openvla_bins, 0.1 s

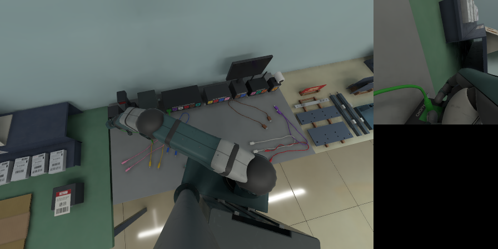R -452 -18 935, -6 -24 97, -96 28 1, 8, tips 18 30 106, 18 63 107, 6 43 75. Base. Head 15 69. Camera 903, 0 -36 -93

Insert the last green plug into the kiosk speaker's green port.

130 133 128 128 128 127 19 128 128 128 128 128 128 128 128 127 128 128 128 128 128
